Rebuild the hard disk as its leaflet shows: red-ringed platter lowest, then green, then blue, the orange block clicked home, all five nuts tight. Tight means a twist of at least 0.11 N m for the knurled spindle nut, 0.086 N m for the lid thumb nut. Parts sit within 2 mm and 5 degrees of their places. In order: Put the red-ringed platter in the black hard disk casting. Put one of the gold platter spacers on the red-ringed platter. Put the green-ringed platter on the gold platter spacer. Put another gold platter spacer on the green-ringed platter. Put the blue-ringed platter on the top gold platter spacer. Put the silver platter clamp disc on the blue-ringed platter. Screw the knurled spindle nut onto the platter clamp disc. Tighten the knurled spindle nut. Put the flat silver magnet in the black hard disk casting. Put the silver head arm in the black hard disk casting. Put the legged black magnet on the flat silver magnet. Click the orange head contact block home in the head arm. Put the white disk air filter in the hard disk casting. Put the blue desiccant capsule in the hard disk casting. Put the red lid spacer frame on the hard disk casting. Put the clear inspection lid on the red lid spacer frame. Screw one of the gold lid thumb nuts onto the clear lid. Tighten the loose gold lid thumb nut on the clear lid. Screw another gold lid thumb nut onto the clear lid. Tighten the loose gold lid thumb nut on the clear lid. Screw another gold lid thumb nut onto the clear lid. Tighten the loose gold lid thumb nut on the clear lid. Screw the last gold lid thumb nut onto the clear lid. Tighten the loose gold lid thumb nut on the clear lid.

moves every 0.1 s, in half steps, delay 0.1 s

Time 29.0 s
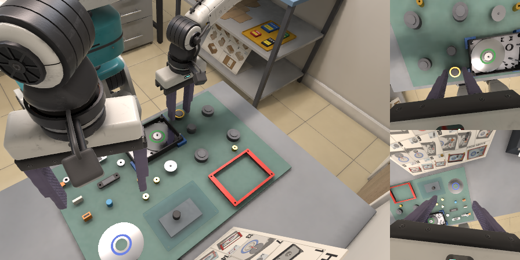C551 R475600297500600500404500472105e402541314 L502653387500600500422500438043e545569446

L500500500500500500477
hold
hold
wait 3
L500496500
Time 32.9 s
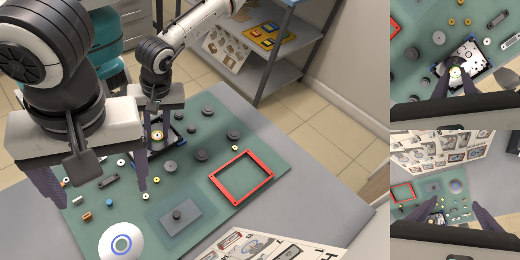C551 R475600297500600500404500472105e402542314 L488653366499600500401500485032e536569421

hold
L499500502500502500510
L499500502500502500505
L500500500500500500500
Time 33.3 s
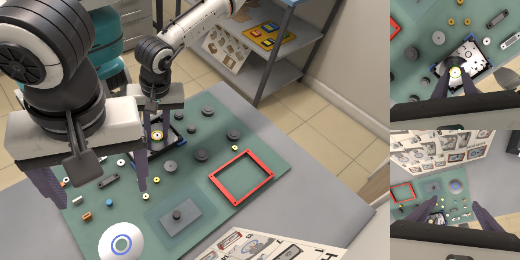C551 R475600297500600500404500472105e402542314 L488653366500600500401500486032e536569421

hold
R500504500 L500498500
R501524498500502500500 L500482500
R501548496500504500500 L504464499500502500500
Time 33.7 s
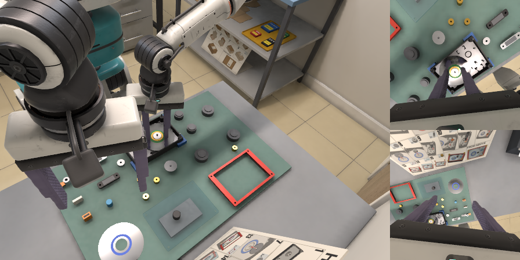C551 R475601297500600500404500472105e402542314 L488653366500600500401500485037e536569421

R499574496500506500500 L525450500500510500500
R500592494500506500500 L551444505500520500540
R503598492500506500500e496536488 L573454504500528500540
R502600494500508500500e501536490 L585470505502534501540
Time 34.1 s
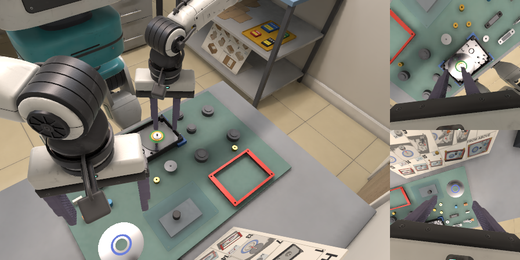C551 R475618296500600500403500477105e401548311 L496642366500600499400500496037e538564426

R502600494500508500500e505542491 L589478505502536501540
R500598494500508500500e504544493 L589480505501536498540
R501588492499506497500 L589480505501536498535
R502574494499504497500 L589480507501536498500
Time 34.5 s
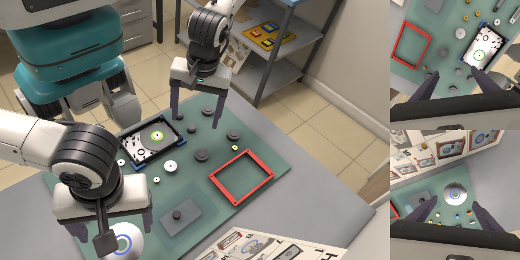C551 R475640295500600500402500483105e403557309 L515637367500600500403500523106e542562436

R501552496500504500500 L589478505500536500500
R501530498 L589478505500536500500
R501514498 L589480505499536497500e504492518
R500508500 L587480506499536497500e502490511
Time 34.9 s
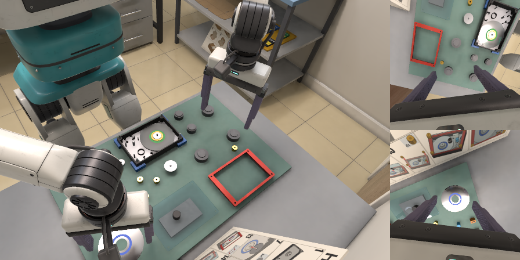C551 R475650294500600500401500485105e404563309 L535632369499600500413499549112e544562443

L578480505501532498500
L568484504501528498500
L548488502501520498500
L527494501500510500500
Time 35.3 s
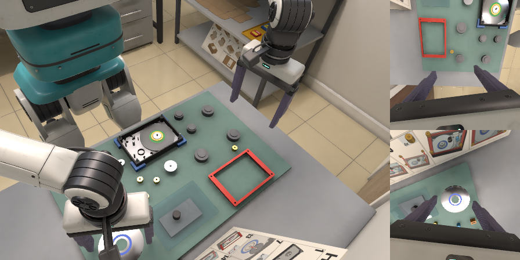C551 R475651294500600500401500485105e404564309 L551628370500600500426500567112e545561445

L513498500498506499500
L508498501
hold
hold
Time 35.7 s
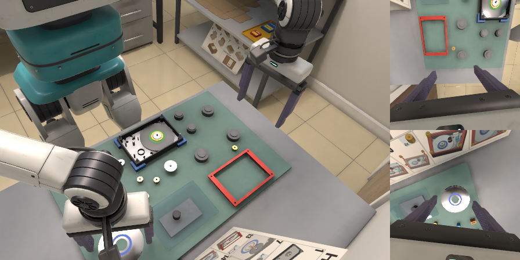C551 R475651294500600500401500485105e404564309 L554627370500600500429500570112e545561445

hold
hold
R499512502
R497526503
R497528503
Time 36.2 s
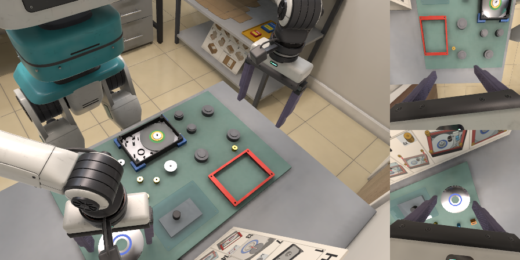C551 R475652294500600500401500485105e404564309 L554627370500600500429500570112e545561445

R500522500
R500516500
R500508500
hold
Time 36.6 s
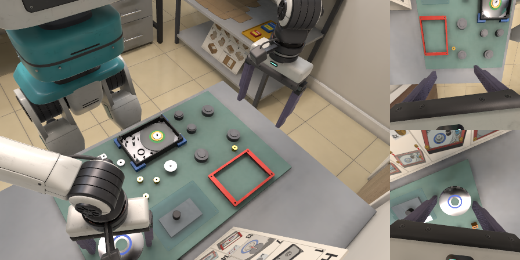C551 R475657294500600500401500485105e405567309 L554627370500600500429500570112e545561445

R500502500500500500477
hold
hold
hold
hold
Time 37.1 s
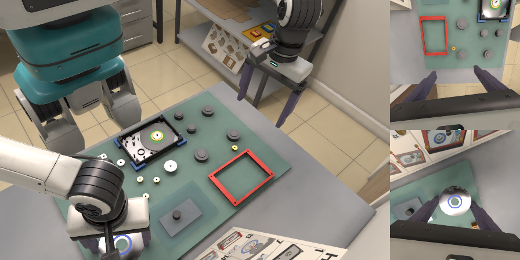C551 R475657294500600500401500485094e404567309 L554627370500600500429500570112e545561445

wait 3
R500488500
R501470503
R506446521500496500500
R508436545500490500500
